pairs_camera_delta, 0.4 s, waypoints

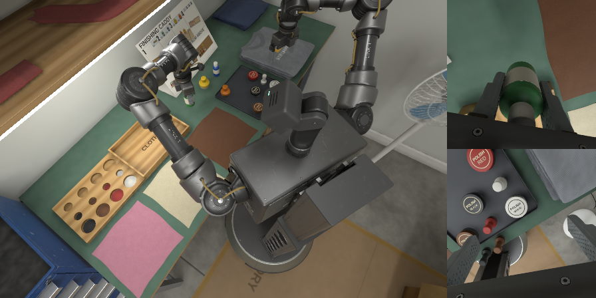R 259 -420 1058, 4 46 89, 82 -53 23, 110. L -153 -227 1050, 5 46 89, 39 81 -44, 41. Base. Camera 958, -4 -45 -89

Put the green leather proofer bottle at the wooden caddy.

R: position x=+1 y=+0 z=-1 rotation rx=+0.0 ry=-0.1 rz=+0.0 | L: position x=+1 y=+0 z=-1 rotation rx=+0.0 ry=-0.1 rz=+0.1 grip=-6 | base forward=+0 left=+0 turn_left=+9.8
